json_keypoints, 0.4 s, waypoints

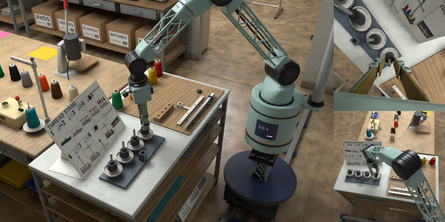R 650 -500 111, -6 6 -100, -69 -73 0, 36. Camera 1784 256 1155, -71 -40 -58, -48 88 0
{"arm": {"points": [657.5, -506.9, 230.2, 669.6, -479.8, 110.7, 631.2, -520.3, 110.6]}}

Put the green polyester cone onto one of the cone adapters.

{"arm": {"points": [648.4, -520.5, 305.9, 661.5, -494.3, 186.2, 622.4, -534.2, 186.3]}}
